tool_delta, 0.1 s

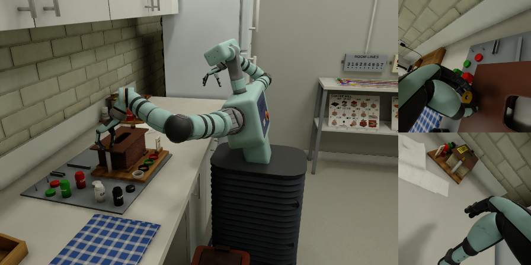R 74 447 1845, 0 100 0, -95 0 30, 81, tips 13 -10 103, 18 89 104, 3 90 105. L -360 498 1089, 1 100 1, 80 -1 59, 19, tips 13 -24 104, 20 -55 106, 5 -56 105. Base. Camera 640, 0 38 93, 100 1 0

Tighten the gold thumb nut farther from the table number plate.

R500500500500500500500t500500500 L501499500501499458494t500496500i500503500m500502500 B500500500
